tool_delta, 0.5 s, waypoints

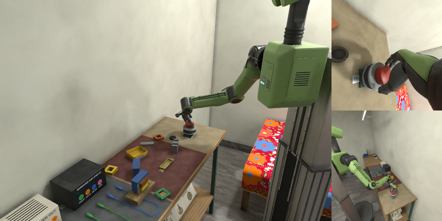R 151 729 1464, 40 91 10, -30 2 95, 71, tips 14 4 124, 24 89 126, 6 89 126, -10 42 60. Camera 816, 0 40 92, 100 1 0

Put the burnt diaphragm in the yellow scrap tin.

R496500488497498498499t501501500i500500500m500500500r500498506
